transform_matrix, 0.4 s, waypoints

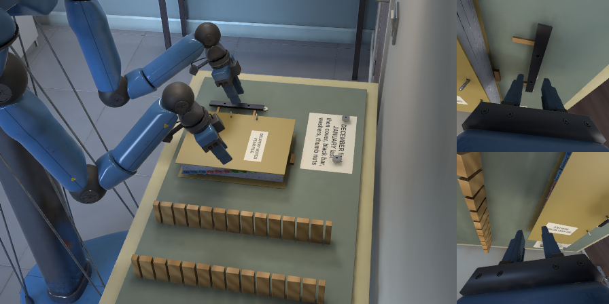R 479 1 159, 37 20 -91, -47 88 0, 36. L 436 362 64, 34 0 -94, 0 100 0, 38. Base. Camera 792 -1097 1214, -19 71 -68, 98 21 -6
right matrix: -0.798 -0.473 0.374 0.479 -0.428 0.881 0.200 0.001 -0.424 0.000 -0.906 0.159; gripper: 0.036
left matrix: -0.940 0.003 0.340 0.436 0.004 1.000 0.002 0.362 -0.340 0.003 -0.940 0.064; gripper: 0.038
base: 0.000 0.000 0.000

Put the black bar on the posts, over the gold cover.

right matrix: -0.798 -0.473 0.374 0.478 -0.428 0.881 0.200 0.002 -0.424 0.000 -0.906 0.159
left matrix: -0.940 0.003 0.341 0.438 0.003 1.000 -0.002 0.362 -0.341 -0.001 -0.940 0.036
